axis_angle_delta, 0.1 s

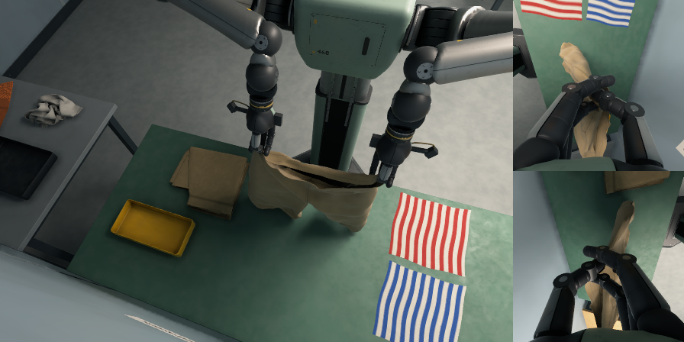R 465 -144 473, 29 -1 -96, -96 -1 -29, 0, tips 0 0 142, 23 -12 140, 0 14 151, -23 -12 139. L 458 190 472, 28 0 -96, 96 1 28, 0, tips 0 -1 140, 23 14 139, 0 -14 150, -23 -2 142. Base. Camera 911 98 1280, -41 -25 -88, -35 93 -10

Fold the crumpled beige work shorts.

right position: 1.0 -0.1 4.7; rotation: 0.01 -1.00 0.00 2.5; thumb: 0.0 2.0 -1.4; index: 0.0 -0.1 -0.1; middle: 0.0 -2.8 -1.3; ring: 0.0 0.0 0.0
left position: 1.0 0.2 4.8; rotation: 0.01 -1.00 0.00 2.5; thumb: 0.0 -1.5 -1.0; index: 0.0 0.0 0.0; middle: 0.0 2.6 -1.2; ring: 0.0 0.2 -0.1
base: 0.0 0.0 0.0
